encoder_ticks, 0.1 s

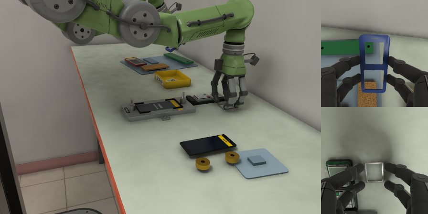R joints -9 17 39 41 139 120 -122, 593 -112 20, 0 0 -100, 1 -100 0, 34, tips 18 -25 146, 18 25 146, -18 26 146, -18 -26 147. L joints 13 -2 35 87 145 107 -130, 602 316 115, 52 12 -85, 13 -99 -6, 41, tips 19 27 146, 18 -30 146, -18 -29 146, -18 28 146. Torso joints 727. Base. Camera 126 -784 353, 32 85 -41, 94 -34 1
1941,2245,2493,2513,3632,3415,658,34,18,-25,146,18,25,146,-18,26,146,-18,-26,147,2193,2031,2448,3040,3703,3271,565,41,19,27,146,18,-30,146,-18,-29,146,-18,28,146,727,0,0,2048

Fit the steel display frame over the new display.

1941,2248,2485,2513,3638,3405,664,18,18,-15,146,18,16,146,-18,16,146,-18,-16,147,2193,2030,2448,3040,3703,3271,565,26,19,0,135,17,11,128,-19,11,127,-19,-10,129,727,0,0,2048
